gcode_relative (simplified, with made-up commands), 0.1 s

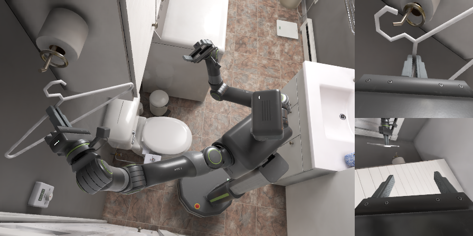R 482 43 1658, -8 73 68, -18 -68 71, 90. L 425 615 1858, 100 -1 0, 0 -46 -89, 7. Camera 44 569 2459, 27 -31 -91, -61 -78 9

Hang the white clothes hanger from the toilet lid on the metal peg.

T2 G91 G1 X2.1 Y1.8 Z0.2 A0.0 B0.0 C0.0 S0.0
